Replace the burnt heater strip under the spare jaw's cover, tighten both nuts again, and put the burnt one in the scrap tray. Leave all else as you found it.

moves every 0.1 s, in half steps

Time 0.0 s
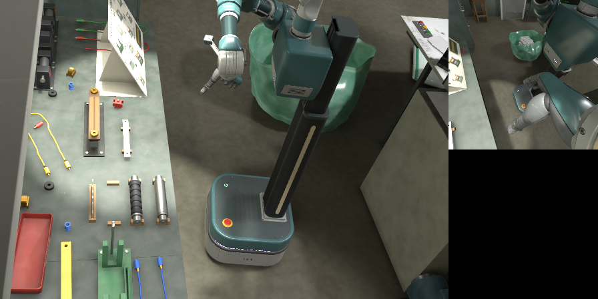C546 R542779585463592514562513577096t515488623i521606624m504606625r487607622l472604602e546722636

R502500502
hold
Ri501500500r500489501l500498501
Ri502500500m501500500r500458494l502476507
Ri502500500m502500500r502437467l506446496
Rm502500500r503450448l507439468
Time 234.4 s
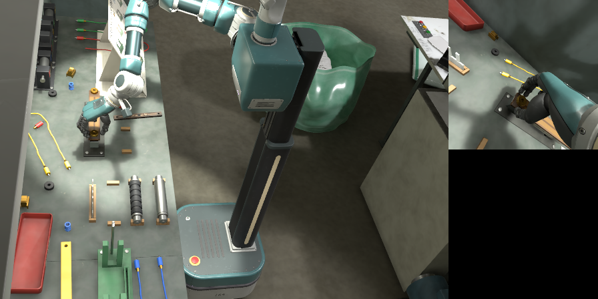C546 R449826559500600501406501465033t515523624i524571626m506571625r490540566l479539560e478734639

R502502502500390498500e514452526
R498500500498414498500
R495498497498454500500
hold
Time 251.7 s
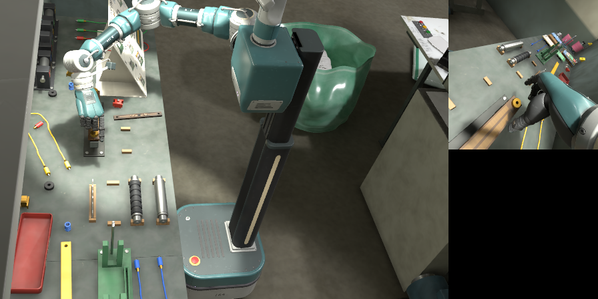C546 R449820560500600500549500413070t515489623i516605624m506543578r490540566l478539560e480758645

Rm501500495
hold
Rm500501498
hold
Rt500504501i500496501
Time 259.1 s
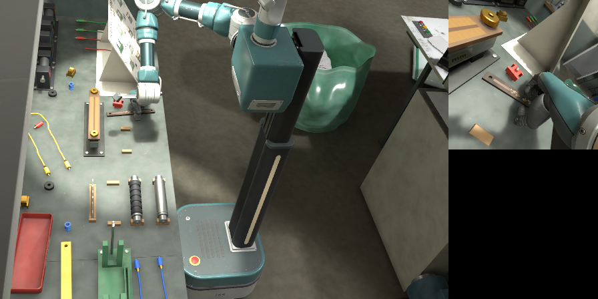C546 R477850613500600500470500595019t517523606i517571608m506544575r490540566l479539560e482754652

R502504500
hold
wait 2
Rt501505500i501495500
hold
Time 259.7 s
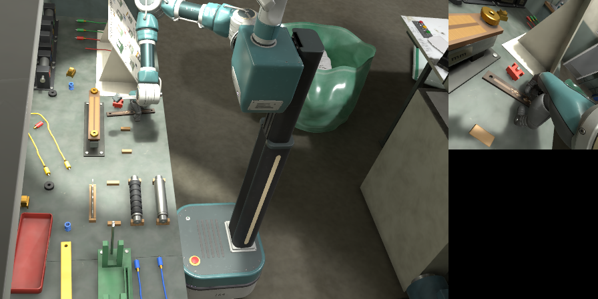C546 R477851613499600500470500595017t517524606i517569607m506544575r490540566l479539560e482754653

hold
Ri500496500
Rt500502500i500496500
Rt500502500i500496500
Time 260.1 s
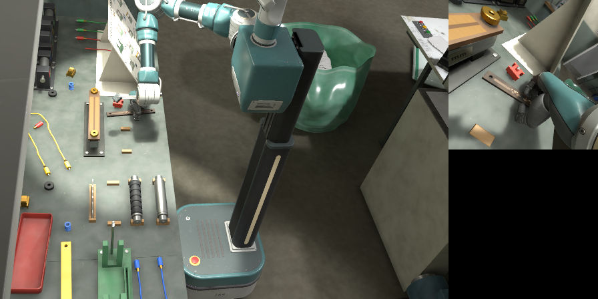C546 R477851613500600500470500595010t517528606i518563607m506544575r490540566l479539560e482754653

Rt500503500i500496500
Ri500501500
Rt500501499i500499499m500500499l500500499
Rt500502499i500497499m500500497r500500497l500500497
R502494498
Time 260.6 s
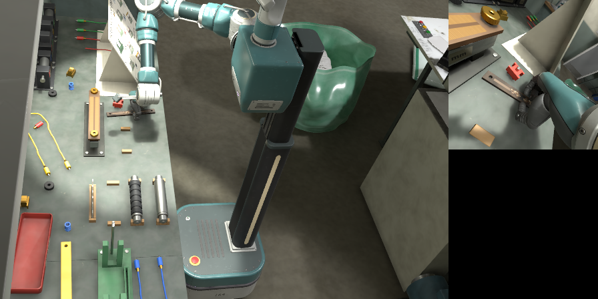C546 R477851613500600500470500595007t517530606i518562607m507544573r490540564l479539558e482754653

R502486498t501503499i501496499m500500497r500500497l501500497
R502480498i501495499m500500497r500500497l501500498
R502478500t500503499m500500497l500500498
R502472500m500500497r500500497l500500498
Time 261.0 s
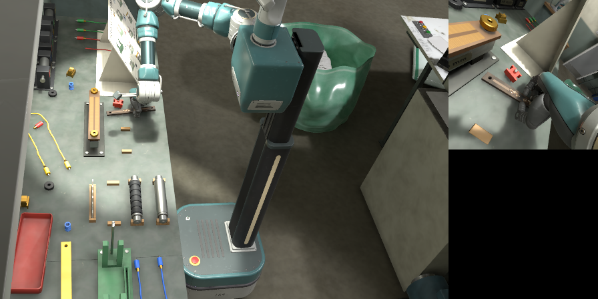C546 R477847613500600500470500595007t518531606i518562608m507544569r490540561l479539555e483753653

R502464500
R502448498m500500497r500501498l500501498
R502428498
R500410498
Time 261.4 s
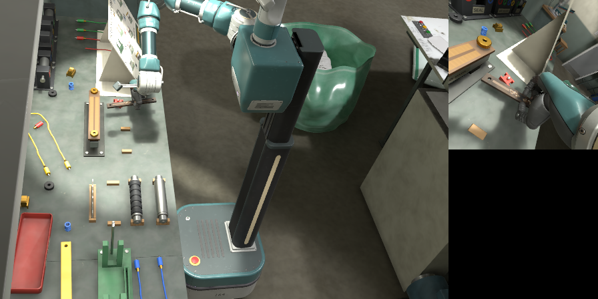C546 R477835613499600500470500595007t518531607i518562608m507544566r490541559l479540553e483747656

R497400496502498502500m500501498r499501499l500501499
R484400490506490509500
R461410482511478520500
R439428475517468532500
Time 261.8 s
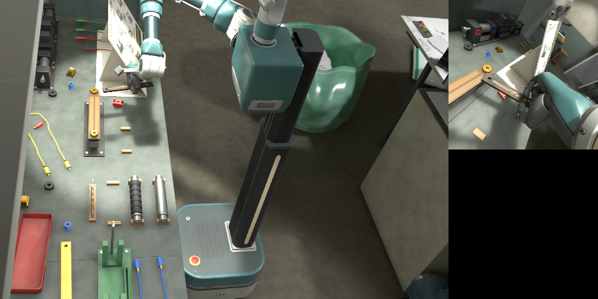C546 R471816611490599504461492592007t518531607i518562608m507545564r490541558l478541552e485735658

R425444472518462540500
R418456469515460544500
R416458471512460547500e494470473
R417460473508462547500e497472482
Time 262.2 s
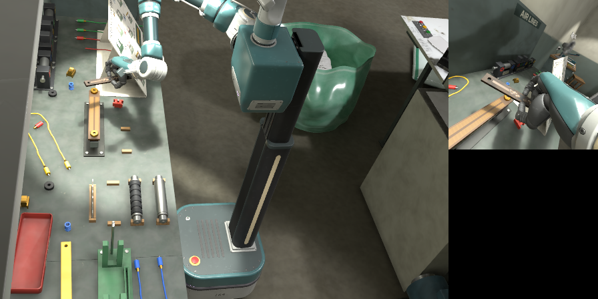C546 R453807605459591507443468576007t518531607i518562608m507545564r490541558l478541552e483729651

R417460473504464548500e500478490
R419462474499466547500e502488500
R423464476495470543500e503492504
R434470480492476536500
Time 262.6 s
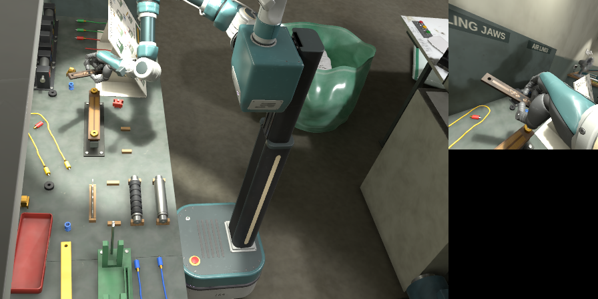C546 R435799600433574494440451564007t518531607i518562608m507545564r490541558l478541552e483725650

R449478484492482526500
R468486491495488517500
R487494496
hold
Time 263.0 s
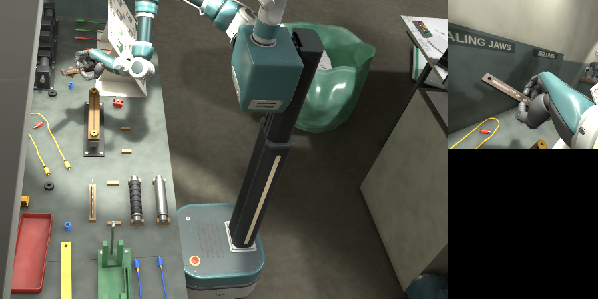C546 R429796598427567487441447561007t518531607i518562608m507545564r490541558l478541552e483725650

hold
hold
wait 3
B500502500
B500507500
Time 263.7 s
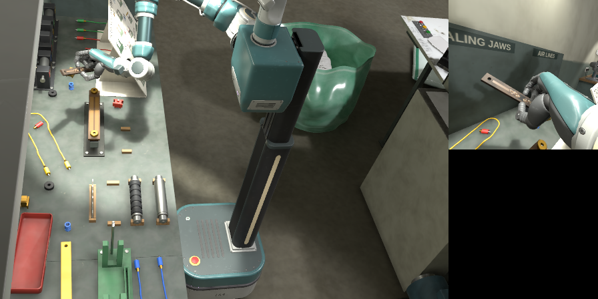C546 R429796598427567487441447561007t518531607i518562608m507545564r490541558l478541552e483725650

B500516500
B500525499
B501534499
B501542499
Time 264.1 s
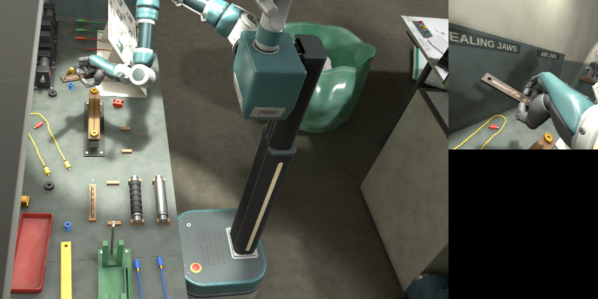C546 R431796588427567487441447561007t518531607i518562608m507545564r490541558l478541552e485725641

B501550499
B501556499
B501561498
B501566498
